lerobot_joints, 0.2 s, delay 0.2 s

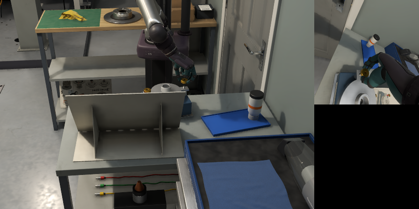R joints 17 42 37 75 14 57 -77, 599 163 152, 0 0 -100, 17 99 0, 22, tips 15 27 124, 24 63 125, 6 64 125, -10 43 56, -22 42 51. Torso joints 644. Base. Camera 2093 168 958, -84 -7 -53, -8 100 0
{"j1.pos": 17.1, "j2.pos": 41.6, "j3.pos": 36.8, "j4.pos": 74.9, "j5.pos": 13.6, "j6.pos": 57.3, "j7.pos": -77.0, "grip.pos": 23, "thumb_x.pos": 15.4, "thumb_y.pos": 26.9, "thumb_z.pos": 124.1, "index_x.pos": 24.0, "index_y.pos": 63.1, "index_z.pos": 125.5, "middle_x.pos": 6.0, "middle_y.pos": 63.9, "middle_z.pos": 125.4, "ring_x.pos": -10.1, "ring_y.pos": 43.5, "ring_z.pos": 55.5, "little_x.pos": -21.9, "little_y.pos": 41.7, "little_z.pos": 50.6, "t1.pos": 644.0, "forward.pos": 0.0, "left.pos": 0.0, "turn_left.pos": 0.0}

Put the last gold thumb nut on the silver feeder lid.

{"j1.pos": 17.2, "j2.pos": 42.8, "j3.pos": 36.6, "j4.pos": 76.7, "j5.pos": 13.5, "j6.pos": 54.5, "j7.pos": -77.9, "grip.pos": 7, "thumb_x.pos": 17.2, "thumb_y.pos": 46.5, "thumb_z.pos": 118.2, "index_x.pos": 22.3, "index_y.pos": 53.9, "index_z.pos": 122.9, "middle_x.pos": 5.6, "middle_y.pos": 53.1, "middle_z.pos": 121.4, "ring_x.pos": -10.2, "ring_y.pos": 43.7, "ring_z.pos": 55.4, "little_x.pos": -21.5, "little_y.pos": 41.7, "little_z.pos": 50.6, "t1.pos": 644.1, "forward.pos": 0.1, "left.pos": 0.1, "turn_left.pos": 0.0}
